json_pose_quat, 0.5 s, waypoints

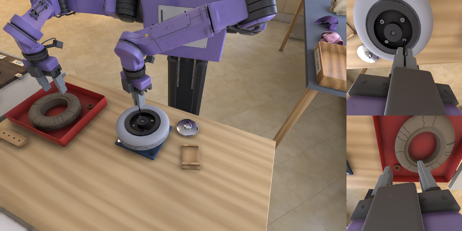R 430 -420 171, 0 0 -100, 0 -100 0, 56. L 412 -101 152, 0 0 -100, -46 -89 0, 8. Base. Camera 888 120 637, -67 -13 -73, -21 98 2
{"right": {"position": [0.430, -0.420, 0.171], "rotation": [0.000, 1.000, 0.001, 0.001], "gripper": 0.056}, "left": {"position": [0.412, -0.101, 0.152], "rotation": [0.000, -0.972, 0.237, 0.000], "gripper": 0.008}, "base": [0.000, 0.000, 0.000]}

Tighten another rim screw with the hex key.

{"right": {"position": [0.431, -0.420, 0.172]}, "left": {"position": [0.413, -0.107, 0.152], "rotation": [0.001, -0.924, -0.383, 0.001], "gripper": 0.000}}
